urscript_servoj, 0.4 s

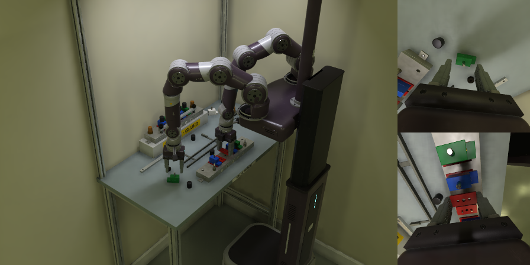R joints -56 51 48 72 1 9 -35, 256 104 61, -1 -1 -100, -100 0 1, 57. L joints 36 61 21 98 -1 -1 -90, 337 388 74, 1 0 -100, 82 57 1, 56. Torso joints 932. Base. Camera -790 1575 1382, 53 -64 -56, -77 -64 0
servoj([-0.9798, 0.8854, 0.8386, 1.2578, 0.0134, 0.1653, -0.6057]) # right
rq_move(99) # right
servoj([0.6206, 1.0682, 0.3610, 1.7098, -0.0193, -0.0091, -1.5659]) # left
rq_move(103) # left
set_torso([0.932])
set_base([0.000, 0.000, 0.0000])

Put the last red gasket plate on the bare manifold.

servoj([-0.9828, 0.9070, 0.8354, 1.2423, 0.0152, 0.1629, -0.5981]) # right
rq_move(126) # right
servoj([0.6203, 1.0664, 0.3644, 1.7075, -0.0122, -0.0084, -1.5727]) # left
